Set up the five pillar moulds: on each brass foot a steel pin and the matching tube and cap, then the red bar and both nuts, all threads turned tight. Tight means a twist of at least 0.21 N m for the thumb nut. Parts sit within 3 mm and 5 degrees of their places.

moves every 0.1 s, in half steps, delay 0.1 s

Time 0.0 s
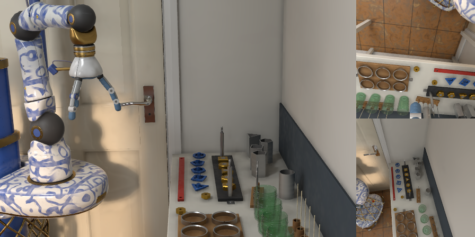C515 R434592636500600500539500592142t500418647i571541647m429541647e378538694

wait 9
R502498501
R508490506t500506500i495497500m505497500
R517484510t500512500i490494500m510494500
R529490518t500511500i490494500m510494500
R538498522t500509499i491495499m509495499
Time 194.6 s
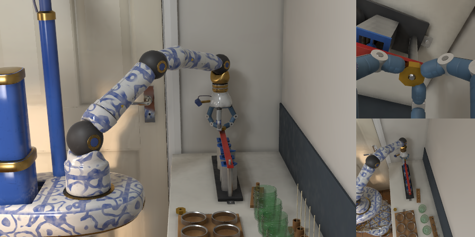C515 R534648765500600500519500598025t500478633i513508629m482515632e476575708

R513504491498524499500i494501498m509479488
R513504491500514500500
hold
Ri493503499m506478489
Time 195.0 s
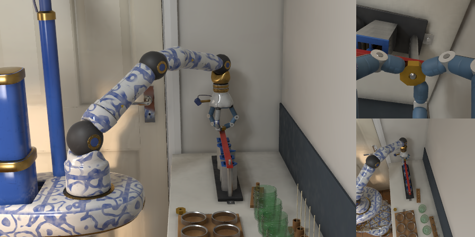C515 R534648765499600500532500595025t500478633i516507630m485516632e476575709

R510504492498502499500
hold
R511502490
R511502490500504500500
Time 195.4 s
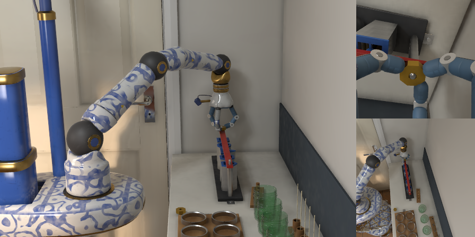C515 R534648765499600500532501595025t500478632i514510630m485516632e476576709

R511502490500516500500
R511502490498526499500
R509502491498528499500
R509502491500526500500
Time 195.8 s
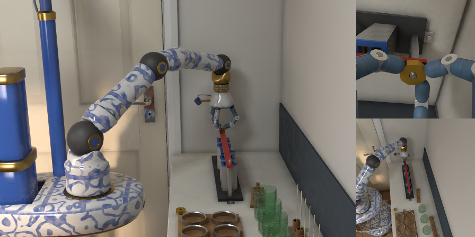C515 R535648765499600499543501590025t500477632i514512631m488517631e476576710

hold
Rt500512492i494497497
hold
hold
R504500491501514498500
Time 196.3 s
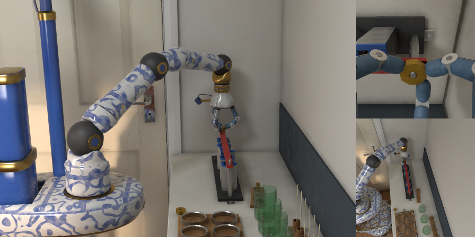C515 R535648765499600499550501586025t500477632i515512631m489517631e477576710

R504500491501522498500
R504500491498516499500
R504500491
Ri494496497m499477492
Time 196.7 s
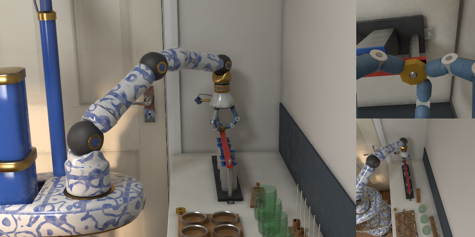C515 R535649765500600499559501581025t500477631i515512631m491517630e476576710

hold
Rt500510495i495497497m500484494
Rt500503498i498499499m501496498
R504498491t500499500i501500500m499500500
R503496493t500498500i501501500m498500500
R502496495t500497500i501501500m497501500
Rt500497500i500500499m497501500
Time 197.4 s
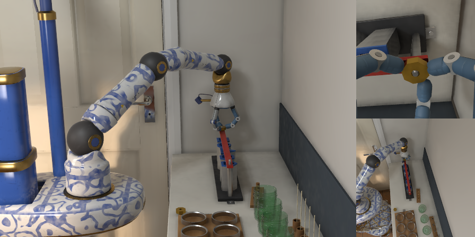C515 R535648764500600499559501580028t500476631i518513632m490518630e476576710

R502494496i500500499
R501476498t500497500i504501499m492500501
R499458493t500499501i505500499m491498502
R489448466t500499501m491497502
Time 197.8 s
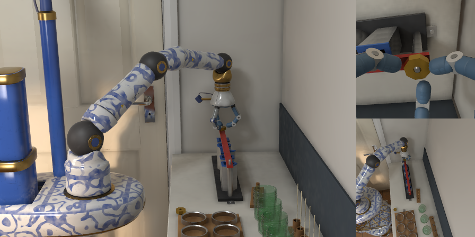C515 R536646764500600499560501580033t500473631i520514632m486518630e476576710

R478448433500502500500i502500501m494497501
R467458402500504500500
R461476382499504502500m498499500
R458488374499504502500i500499500m499499500
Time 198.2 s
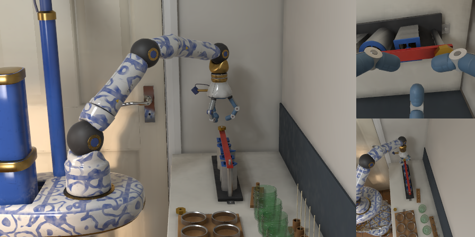C515 R531635750500600500561500579039t500472632i524514632m477515632e469561700

R456496373499506502500
R457500371499506502500
R457502371497506501500
R457506371497506501500
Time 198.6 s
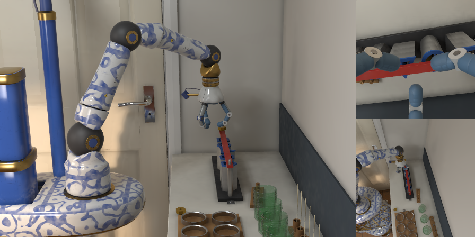C515 R522634722500600500564500577039t500472632i524514633m476514632e455547682

R459510372497506501500
R459514372499506502500
R458518374499506502500
R458524374497506501500
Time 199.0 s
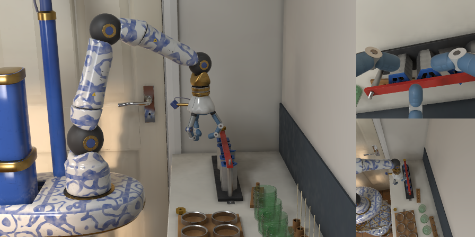C515 R513636694501600500567499574039t500472632i524514633m476514632e442540670

R460532374497506501500
R461542377497506501500
R463552382497504501500
R465568392497504501500
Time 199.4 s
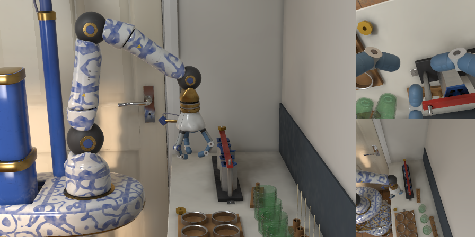C515 R504643667501600500570499571039t500472632i524514633m476514632e434539663

R469584403497504501500
R479592429497504501500
R487592455497504501500
R493576477e571520508
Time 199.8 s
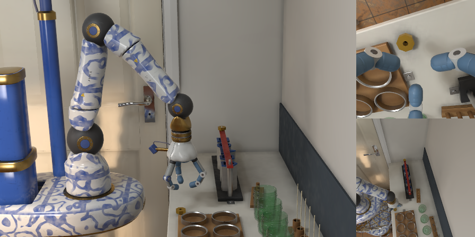C515 R497661646500600500572500569039t500472632i524514633m476514632e442540661

R498554490
R499528497
R500510500
hold
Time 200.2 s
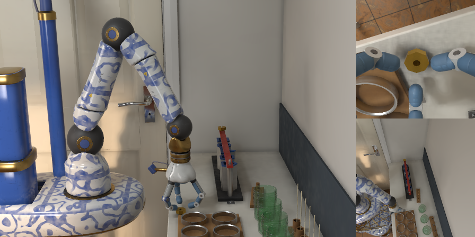C515 R496673643500600499573501568039t500472632i524514633m476514632e454543662

hold
hold
hold
R503500499
hold
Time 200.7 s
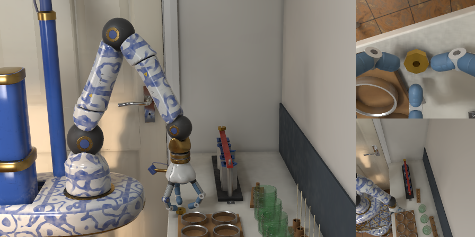C515 R497673643500600499573501568039t500472632i524514633m476514632e454544662

hold
hold
R497482501
R497468503
R494490504
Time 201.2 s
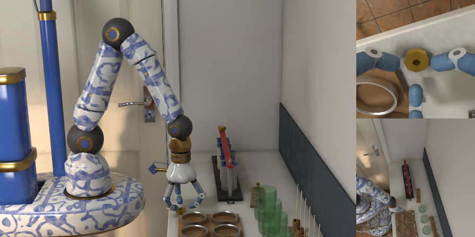C515 R497672643500600499573501568039t500472632i524514633m476514632e453543662

R494522504500502500500
R497522503
R498508499
hold
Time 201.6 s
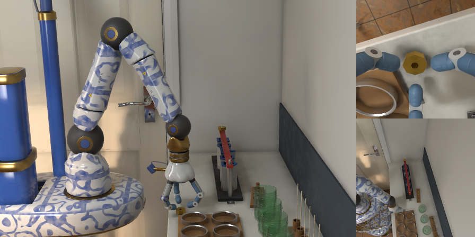C515 R496673644500600499574501568039t500472632i524514633m476514632e453543662

R500500500
R500502500
R500518500
R500532500t500503500i498499500m502499500
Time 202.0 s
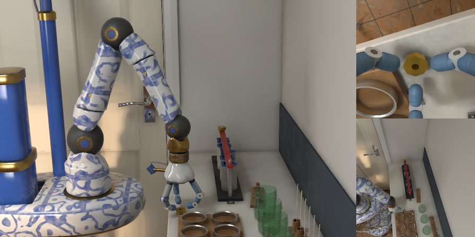C515 R495673644500600499574501568039t500472632i524514633m476514632e454543662

R498524499t500505500i496498500m504498500
R498508499501500498500i496498500m504498500
Rt500504500i496498500m504498500
Rt500503500i496498500m504497500
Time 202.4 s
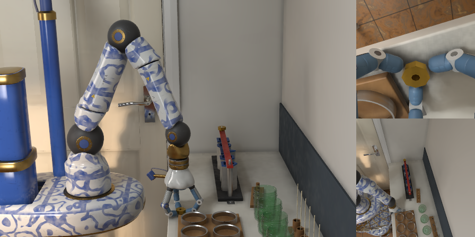C515 R495678644500600499574500568032t500476632i521512633m479512632e458545662

Rt500503500i496498500m504497500
Rt500498500i499500500m500499500
Rt500501499i497498498m503498498
Rt500504497i493496495m507497495
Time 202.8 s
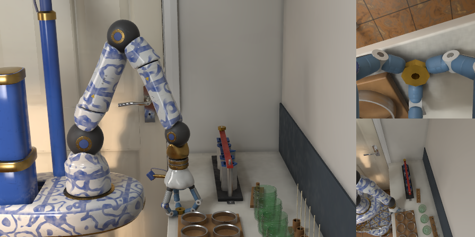C515 R495678644501600499574500568027t500478633i519511633m481511633e458545662

Rt500507496i491495494m509496494
Rm508496495
R500496500t500503499i495497498m505497498
R500482500500498500500
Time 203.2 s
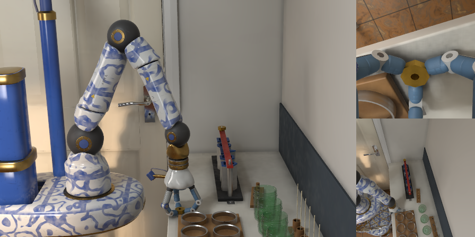C515 R495678644501600499574500568025t500479632i517510632m482510631e458545662

R500462500500496500500
R503438503500492500500t500503498i495497497
R506416505499486502500
R515398511499478502500t500504497i494496496m506497496
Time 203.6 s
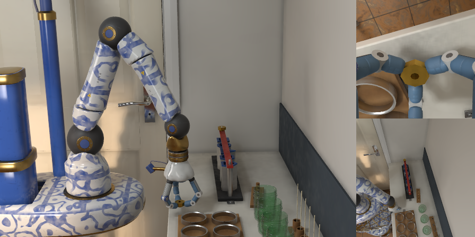C515 R496670644501600499571500570026t500478632i518510632m482510632e450542662

R528388517499470502500t500505497i493496495m507496496
R544392529499466502500
R562404539499462502500i493496496
R578424551501460503500
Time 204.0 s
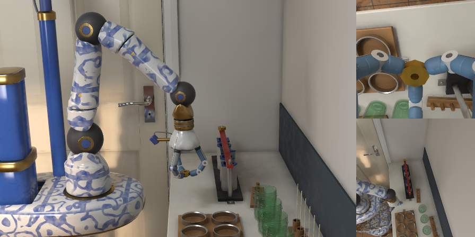C515 R502647648500600499555501583025t500478632i517510631m482510632e435539661

R589446560502462501500
R600468565500464500500
R602490566500466500500
R586518557502472501500
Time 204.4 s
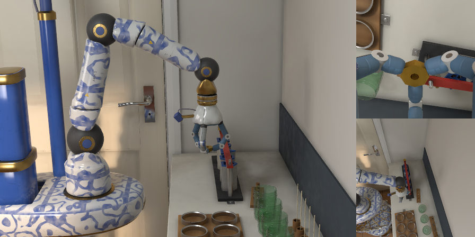C515 R520634660500600498529502596025t500478632i517510632m482510632e445541665

R564540542501480498500
R537546525501488498500
R516542509501494498500
R502524501
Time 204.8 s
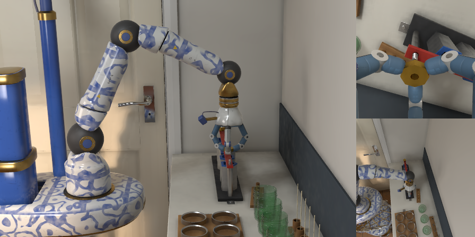C515 R535640670499600498514502599025t500478632i517510632m482510632e460546670

R498508499
Rt500504498i495496497m506497497
Rt500503499i496497498m504497498
R500500500
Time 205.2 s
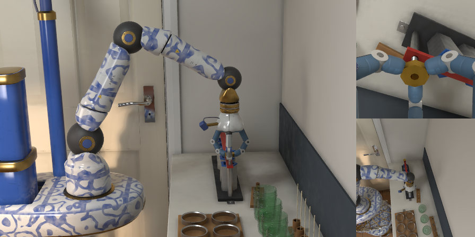C515 R535644670500600499513501599025t500478632i518510632m482510632e461547670

R500504500
R500508500
R500510500499498502500e507504510
R498510499
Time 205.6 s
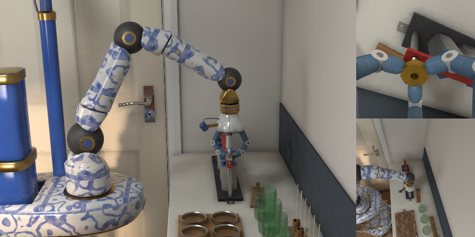C515 R535645670500600499513501599026t500478632i518510632m482510632e462547670

R500510500
R500510500
R500512500
R500508500
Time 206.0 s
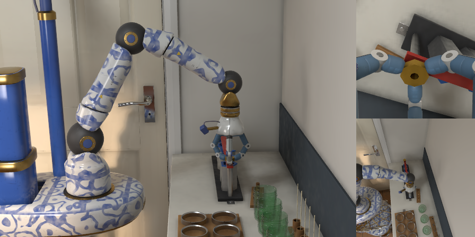C515 R535647670499600498512502599026t500478632i518510632m482510632e463548671

hold
Rt500505497i495496497m506497497
Ri494495496
Rt500506497i493495496m507496496
R498502499501530498500t500509495i489493493m512494493
R496500498503578497500t500510494i488492492m513493492
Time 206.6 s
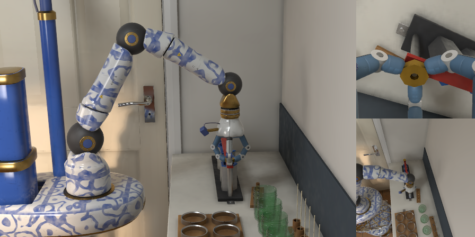C515 R535648670499600498512502599025t500478632i518509632m482509631e463548671

R496500498503606497500
R496500500502612496500i488492492
R496500500501614498500
R496500500502614501500
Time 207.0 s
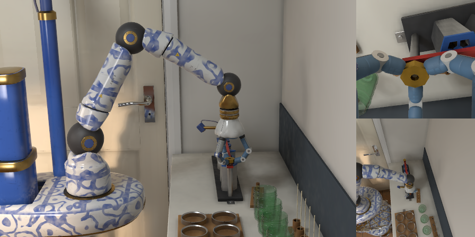C515 R535648670501600500573499568024t500479631i517509631m483510631e462548673

R497500503502614501500e499504526
R497498503500614500500
R497498503500614500500
R497498503501614498500
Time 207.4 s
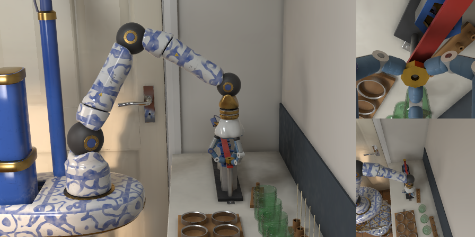C515 R535648670501600500599499488024t500479631i517509632m483510632e462549678

R497498503501614498500t500509496i488491491m513491491
R497498503502614501500e501510531
R498498504502614501500
R498498504500614500500
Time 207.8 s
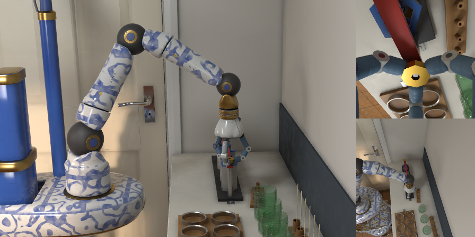C515 R535648669500600500555500416024t500480631i518510632m483510632e463550684

R498498504501614498500
R498498504501614498500
R498498504500614500500e503518541
R500498504500614500500
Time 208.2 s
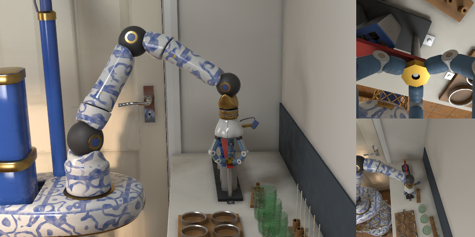C515 R535648669501600500471500404024t500480632i518509632m483510631e463553690

R500498504500614500500
R501498503500614500500t500508495i486492491m511491492
R501498503500586500500t500504498i493496496m505496497
R499498502501542498500t500500499i499500500m500500501
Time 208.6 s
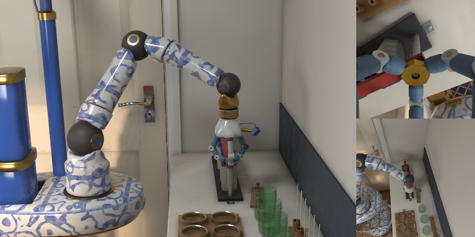C515 R535648670500600500408500460024t500479632i519509632m484510631e464557699

R499498502500514500500t500499500i500501500m499501500
Rt500499500i501501500m498501500
Rt500499499i501501499m498501499
Rt500497499i502502499m497501499
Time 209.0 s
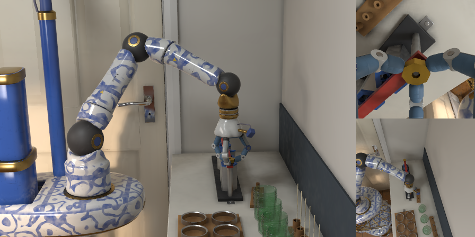C515 R535648670500600500402500478028t500477632i521510633m483511632e464559701

Rt500494500i504504499m495503500
R501500498500498500500t500496501i503504500m495502501
R501500498500460500500m496502501
R500500500500414500500i500501501
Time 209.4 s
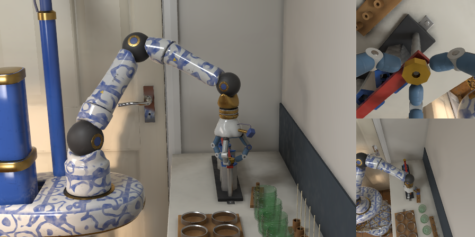C515 R535648670500600500403500478038t500472632i524513632m478513632e464559701

R500498500500392500500e492480468
R500498500500386500500
R500498500498384499500
R499498497498384499500
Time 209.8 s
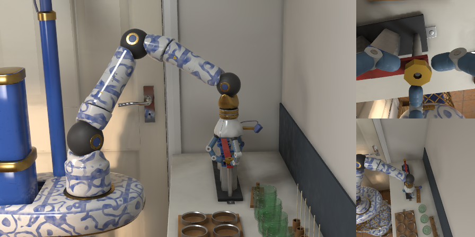C515 R535648670500600500444500417040t500472633i524514633m476514632e463555694

R500500500500384500500
R502500501500384500500
R500500500500386500500
R498500499499386502500
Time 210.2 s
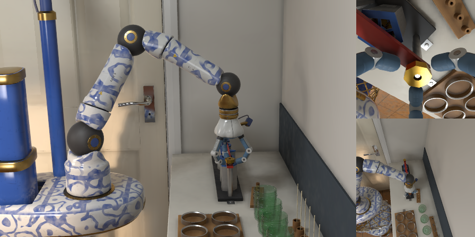C515 R535648670501600500530499405040t500472633i524514633m476514632e462551685

R501498498498386499500e500494480
R500498500500386500500
R499500502499386502500
R501500498498384499500
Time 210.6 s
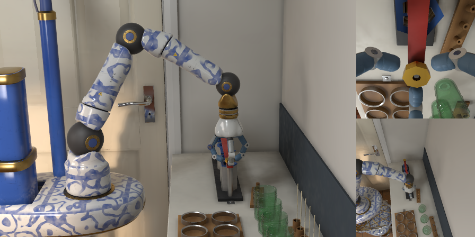C515 R535648670501600500593499462040t500472633i524514633m476514632e462549680

R501500498500384500500
R498498499499386502500
R500500500497386501500
R500500500498384499500
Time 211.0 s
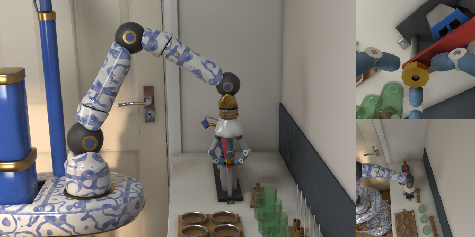C515 R535648670501600500588499548040t500472633i524514633m476514632e462548674

R500500500500384500500
R500500500500384500500
R500500500500384500500e500500489
R498498499497384501500
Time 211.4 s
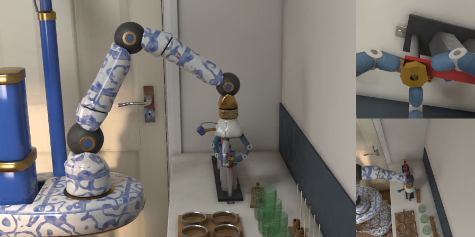C515 R535648670501600500518500598040t500472633i524514633m476514632e462547670

R500498500497386501500
R501500498500386500500t500502500i498499500m501499500
R500502500500384500500t500508500i493496500m506496500
R500500500498388499500t500505500i495497500m505497500
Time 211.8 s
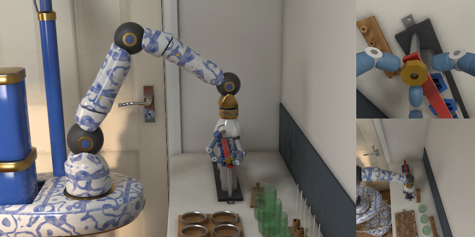C515 R535648670501600500435500576039t500473633i524514633m476514632e462547667

R500498500500426500500t500503498i495497497m505497498
R498500499500472500500t500505496i492495494m508495495
Rt500508495i490494492m510494493
R499498502500500500500i491495494m508495494
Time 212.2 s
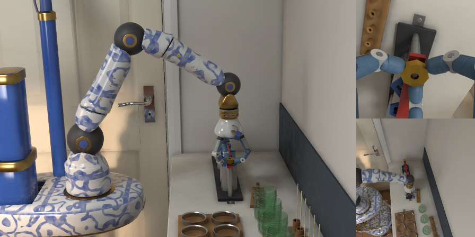C515 R535648670501600500405501530026t500478631i518510631m482510631e462547664

R500498500500504500500t500508497i492495496m508496496
R500498500500540500500t500507498m507496497
R499498502500586500500
R499498502502608501500t500507496m508494495
